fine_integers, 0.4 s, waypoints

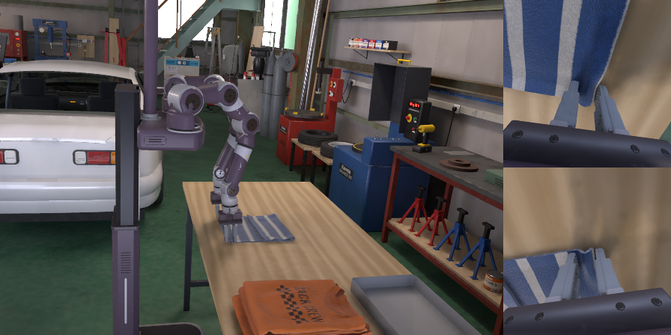R 274 -106 834, 7 0 -100, -100 1 -7, 25. L 278 138 834, 8 1 -100, -100 1 -8, 25. Base. Camera -103 -1874 1654, 24 93 -27, 97 -22 7
27426,-10569,83402,-21789,21927,-829,2520,27816,13775,83396,-21654,21892,-806,2546,0,0,0

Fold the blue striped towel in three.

27733,-10562,83223,-21678,21813,-1011,1917,28141,13777,83229,-21583,21791,-949,1966,9,-2,0
